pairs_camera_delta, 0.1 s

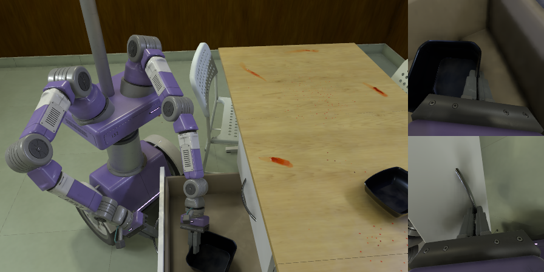R -186 365 1190, 65 54 53, -75 54 37, 8. L -36 409 1162, -3 100 2, -88 -4 47, 7. Camera 1512, 0 -76 -65

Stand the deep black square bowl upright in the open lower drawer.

R: position x=-5 y=+3 z=+3 rotation rx=+0.1 ry=-0.6 rz=+0.6 grip=-8 | L: position x=+0 y=+1 z=-1 rotation rx=-0.1 ry=+0.0 rz=-0.1 grip=+23
